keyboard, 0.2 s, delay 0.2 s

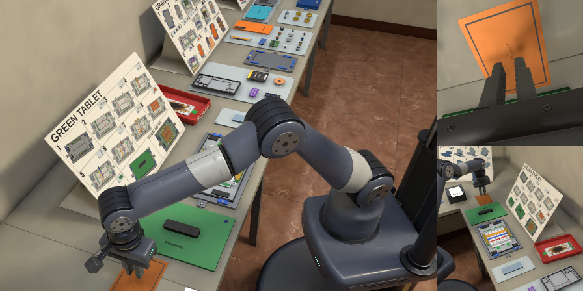R -192 847 495, 1 100 0, -94 0 34, 15. Camera 1673, 0 68 73, 100 0 0

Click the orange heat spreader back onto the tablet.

> f5
